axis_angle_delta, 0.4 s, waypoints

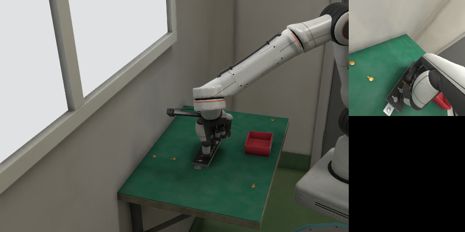R 440 309 10, -1 0 -100, 54 -84 0, 4, tips 24 49 155, 25 85 156, 9 63 94, -14 59 85, -31 57 77. Camera -288 1255 767, 60 -65 -46, -75 -66 -4

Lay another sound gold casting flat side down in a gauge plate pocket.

position: 0.6 0.7 1.5; rotation: -0.06 0.02 1.00 1.0; thumb: 0.0 0.0 0.0; index: 0.0 -0.1 0.1; middle: 0.0 -0.1 0.4; ring: 0.0 0.0 0.3; little: 0.0 0.0 0.2
